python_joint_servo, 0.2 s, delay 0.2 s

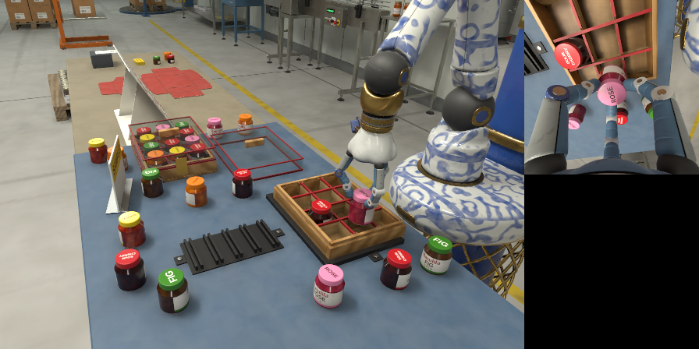R joints 17 9 30 125 -6 47 -117, 396 66 118, 0 0 -100, -70 72 0, 37, tips 0 -26 146, 23 14 146, -22 13 146. Torso joints 515. Base. Camera 882 579 545, -38 -78 -49, -90 43 2
arm.servo_j([0.289, 0.153, 0.519, 2.188, -0.109, 0.822, -2.044])
arm.gripper.move(0.037)
arm.move_thumb(0.000, -0.026, 0.146)
arm.move_index(0.023, 0.014, 0.146)
arm.move_middle(-0.022, 0.013, 0.146)
torso.move(0.515)
base.move(0.000, 0.000, 0.000)

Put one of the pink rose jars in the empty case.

arm.servo_j([0.261, 0.204, 0.508, 2.220, -0.173, 0.748, -1.987])
arm.gripper.move(0.022)
arm.move_thumb(0.000, -0.011, 0.140)
arm.move_index(0.005, 0.001, 0.136)
arm.move_middle(-0.004, 0.002, 0.137)
